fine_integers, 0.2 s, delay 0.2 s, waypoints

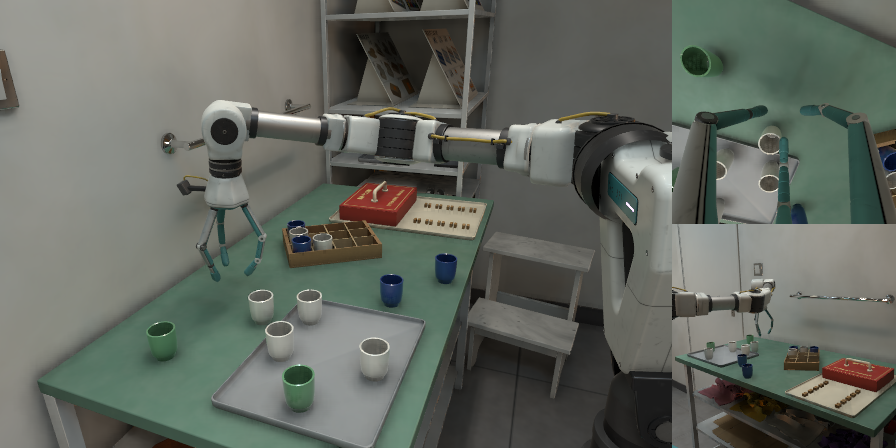R 724 -171 105, 8 -2 -100, -34 -94 -1, 57, tips 0 -35 200, 30 17 199, -30 17 199. Base. Camera 295 627 548, 23 -90 -37, -97 -24 -3
72372,-17055,10464,30901,-5415,1278,5709,0,-3542,19960,3003,1744,19906,-3012,1720,19902,0,0,0

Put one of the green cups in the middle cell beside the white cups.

76571,-6219,10348,30952,-5418,1502,5711,0,-3537,19964,2935,1835,19903,-3036,1723,19902,0,9,2
